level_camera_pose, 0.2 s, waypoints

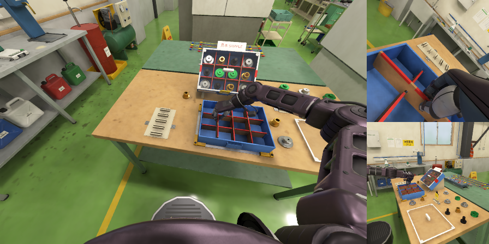R 171 472 389, -7 100 3, -99 -7 11, 0, tips 13 35 104, 19 46 105, 6 45 105, -8 36 47, -18 35 43. Base. Head 0 52. Camera 529, 0 79 62, 100 0 0
R543618347493600503401493511000t500500500i500500500m500500500r500500500l500500500 B500500500 E500500

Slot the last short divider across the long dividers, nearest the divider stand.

R543622347493600504401493510000t502522489i498489495m498487493r500498501l500499501 B500499500 E500499
